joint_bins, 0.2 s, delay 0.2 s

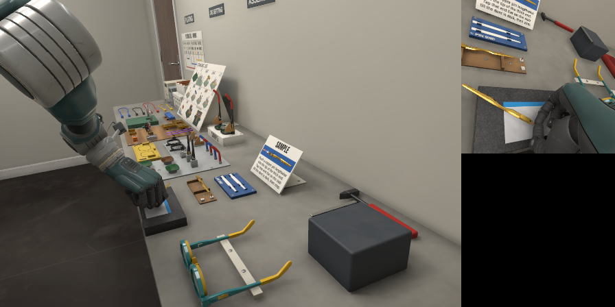R joints 38 54 -99 113 4 -84 139, 355 -228 18, 6 5 -100, 64 -77 0, 0, tips 17 40 106, 19 51 108, 7 43 71, -10 41 63, -21 40 57. Torso joints 852. Base. Camera 130 -868 382, 55 76 -35, 79 -61 -7

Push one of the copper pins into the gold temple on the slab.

128 128 128 128 128 128 128 0 128 128 128 128 128 128 128 128 128 128 128 128 128 128 128 128 128 128 128
